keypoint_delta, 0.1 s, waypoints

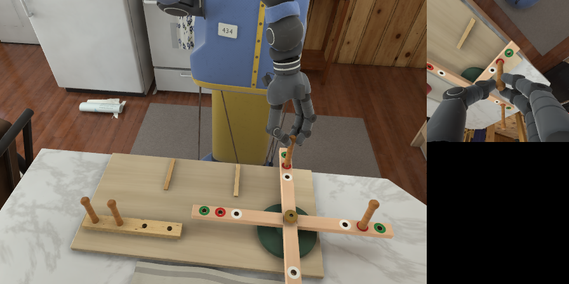R 196 575 566, 17 95 -28, 86 0 51, 6, tips 0 -14 175, 15 15 177, -15 14 177. Base. Camera 764, 0 72 69, 100 0 0

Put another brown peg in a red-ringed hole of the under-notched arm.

R500502500504499503494500497t500520491i500481491m500483492 B500500500
